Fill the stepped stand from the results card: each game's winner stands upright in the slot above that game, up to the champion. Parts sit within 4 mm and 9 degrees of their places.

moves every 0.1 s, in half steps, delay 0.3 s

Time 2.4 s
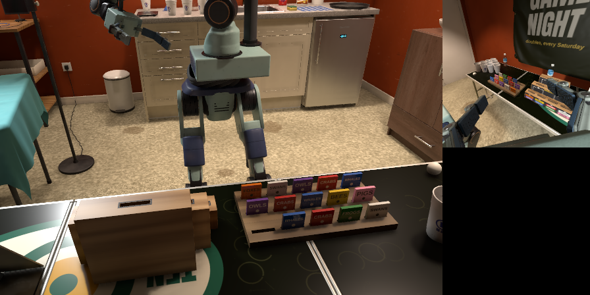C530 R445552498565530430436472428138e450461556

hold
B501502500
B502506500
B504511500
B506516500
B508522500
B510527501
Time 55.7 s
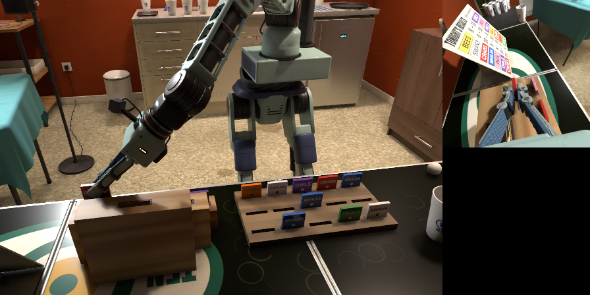C530 R433602387429569489485501599008e521509460

hold
R500504500
R499510501
R499512501
R500512500
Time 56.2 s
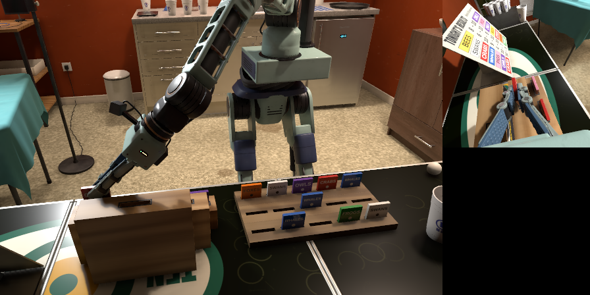C530 R433603387429569488485501599008e521509460

R501510499
R500512500
R500512500
R501512501
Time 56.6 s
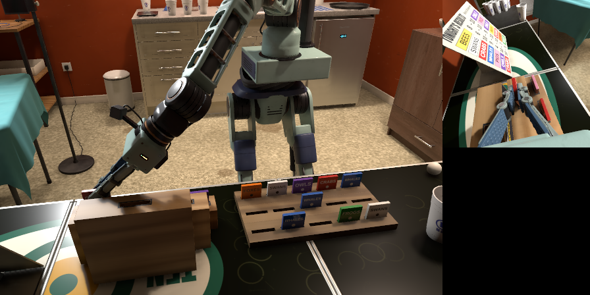C530 R433605387429569488485501599008e521511460

R501512501
R500512500
R500512500
R500508500
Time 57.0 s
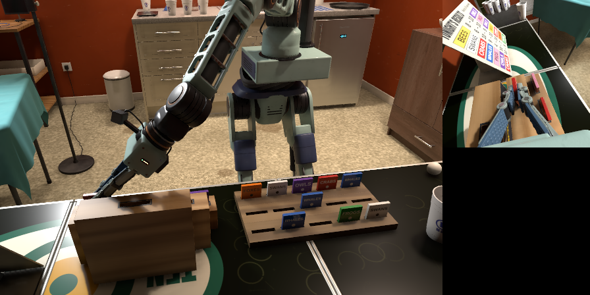C530 R433608387429569488485501599008e521513459

R500504500
hold
hold
R500502500500500500510
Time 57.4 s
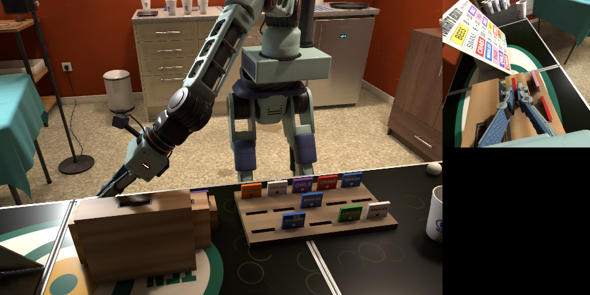C530 R433610387429569488485501599008e521514459

R500502500500500500507
hold
hold
hold
hold
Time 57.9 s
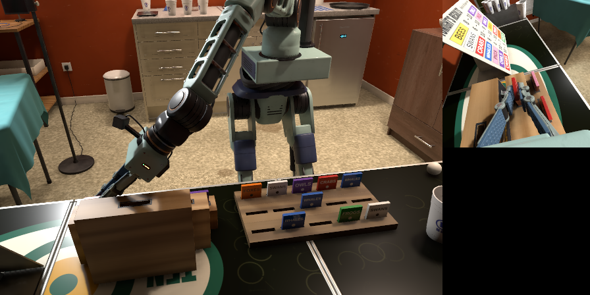C530 R433610387428569488485501599015e521514459

R500480500
R499460501e507472507
R503438503e508456511
R510430504e510446516
R528436512e521440516
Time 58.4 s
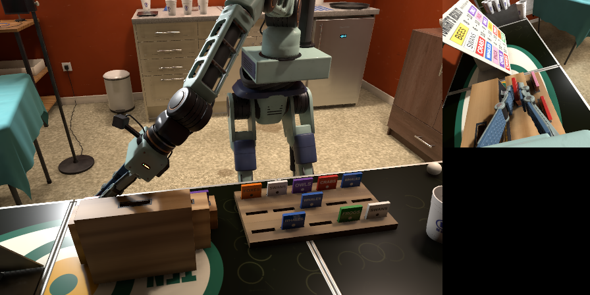C530 R433607387428569488485501599015e522511460

R551454520501502499515e535440516
R575474528e555442513
R592492534501500499500e566446511
R600510539e571456509
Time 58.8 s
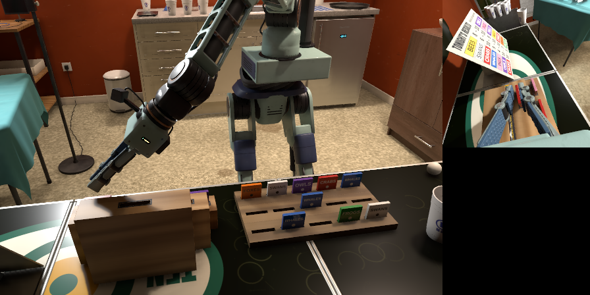C530 R437594389429569488485501599015e526498463

R601520541500502497500e569468508
R600524539e569476508
R600524537503502497500e566482508
R600526537e562486509
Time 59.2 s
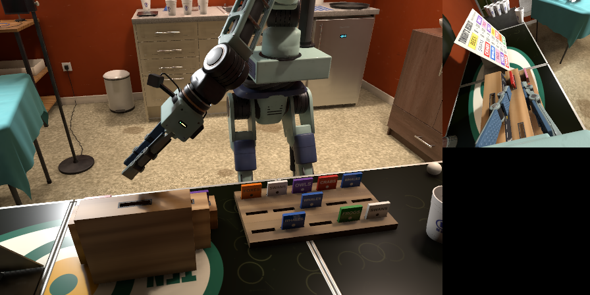C530 R457593397429570488484501599030e542488465

R599528538501500499500
R597526536501500499500
R599526538
R599528538503502497500
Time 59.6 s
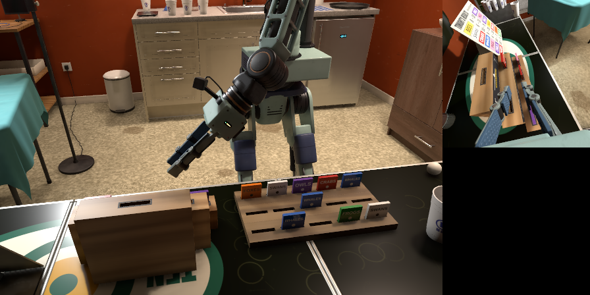C530 R479598405430571488485501599030e556485468

R597526539
R599526538500500497500
R600526537500500497500
R599526538
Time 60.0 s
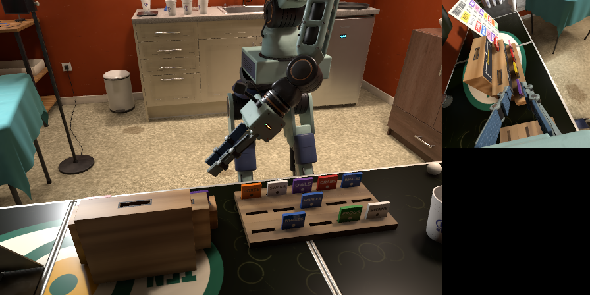C530 R500604413431572489485501599030e569483471

R599528538
R597526536501500499500
R599528538501500496500
R599528538
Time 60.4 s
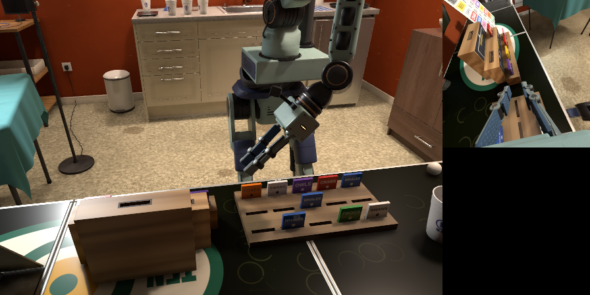C530 R522609421432572488485502599030e581484474

R596530538
R589530534
R575528528
R552526519
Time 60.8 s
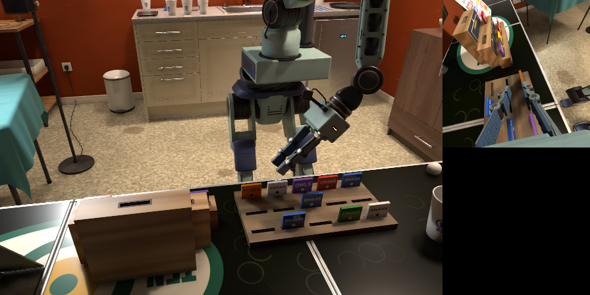C530 R543615430433574488484501599030e591486478

R534522512500500497500
R515512507
R504504501
hold
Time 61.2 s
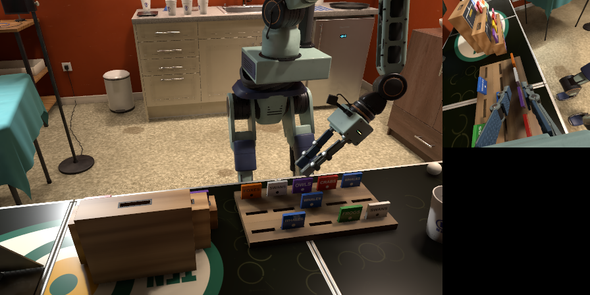C530 R557621435433574489485501599030e597490479

hold
R493518499
R486538497501502501500
R486548497e516542482
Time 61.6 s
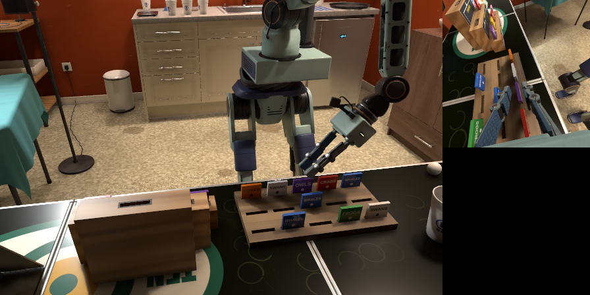C530 R559623436434574489485501599030e597491479

R493546499
R499534499
R499522499
hold
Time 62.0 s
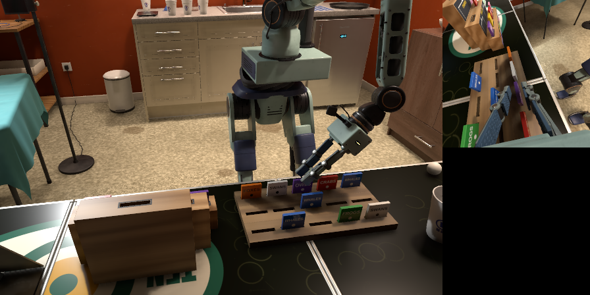C530 R556630435433574490486500599030e600499475

R500502500
hold
R501500501500500500470
hold
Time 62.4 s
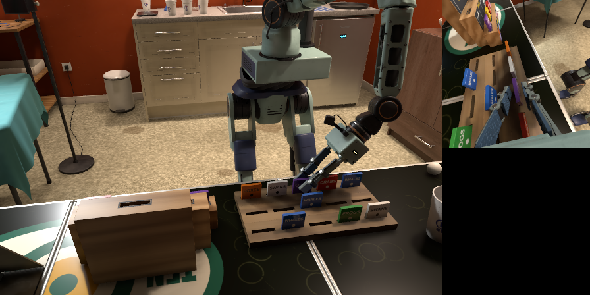C530 R556634435433574490486501599030e601501474

R500500500
hold
hold
hold
hold
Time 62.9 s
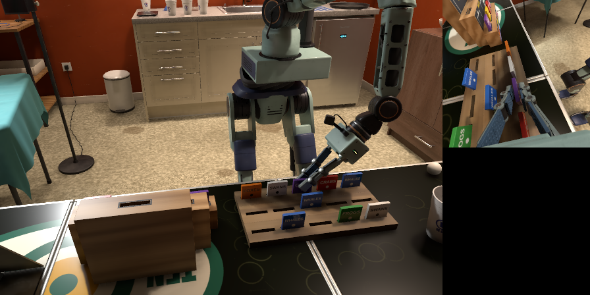C530 R556634435433574490486501599009e601501475

hold
R500482500
R500462500
R499440499
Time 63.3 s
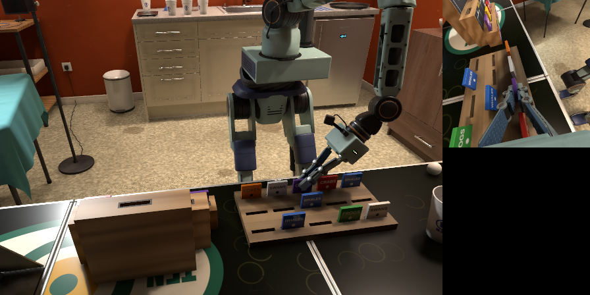C530 R556634435433574490486501599008e601501475

R490426496
R472422486500500500500
R452432477
R431444467
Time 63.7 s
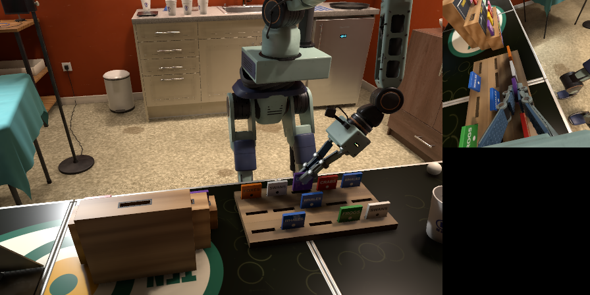C530 R556625435434574489485501599008e597491478

R417456458
R411470455
R410476454
R407480454
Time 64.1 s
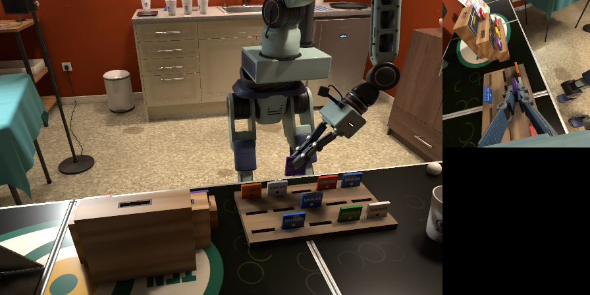C530 R544611429434574490486501599008e586482478

R406482452
R409484452
R407484451
R407484454
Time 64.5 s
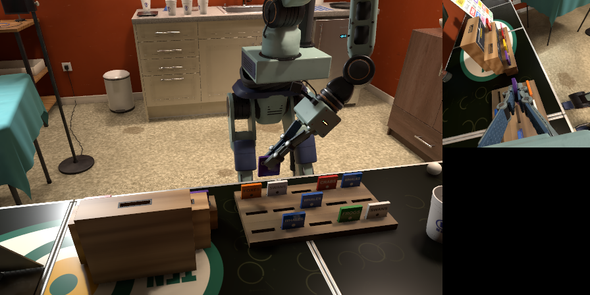C530 R524606419434574490486501599008e575481474

R407484454
R406486452
R409486452
R411490455
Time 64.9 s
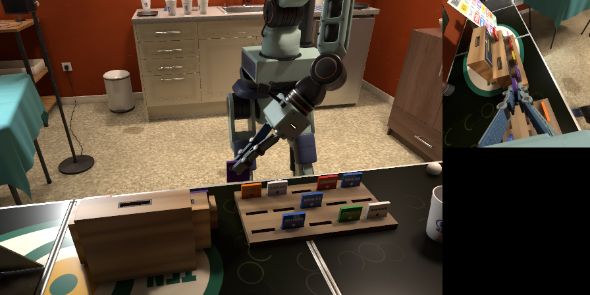C530 R504602409434574490486501599008e563483469

R413492457
R431500464
R449506474
R473510487
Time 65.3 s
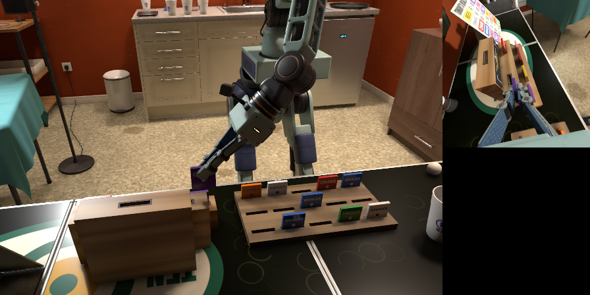C530 R484600399434574490486500599008e550488465

R493508496
R501504499500498500500
hold
hold
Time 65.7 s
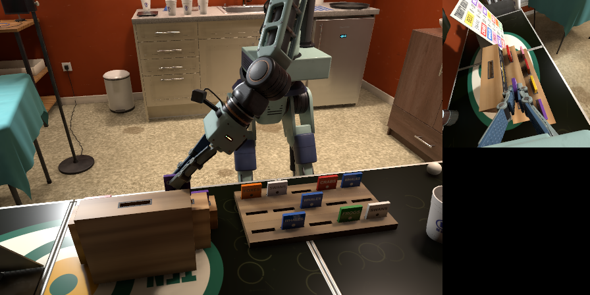C530 R474601394434574490485501599008e545492463

hold
hold
R501504499
R503508497
R503512497499500501500
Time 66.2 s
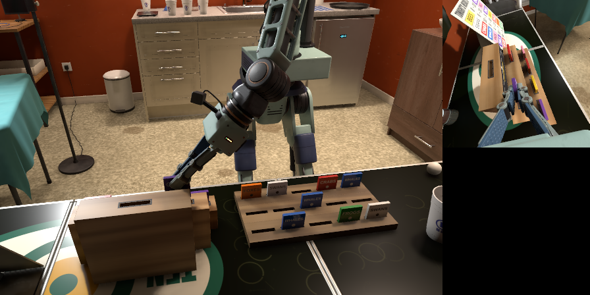C530 R475601394434574489485501599008e545492463

R501512499
R501512501
R501510501
R500512500
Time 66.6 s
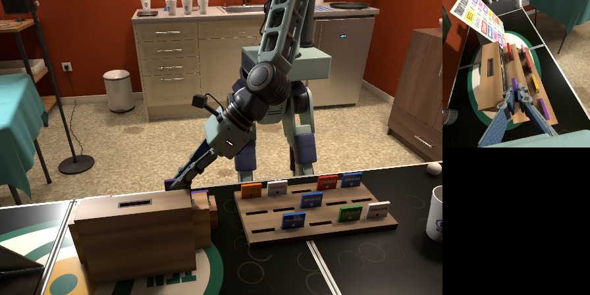C530 R475604393433574489485501599008e546493462

R500512500
R500512500
R500510500
R500510500
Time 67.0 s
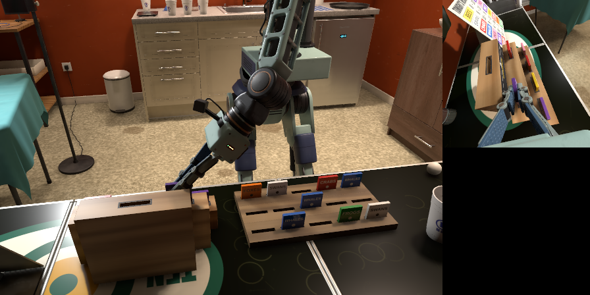C530 R475606393433574489485501599008e546495461

R500512500
R500512500
R500508500
hold
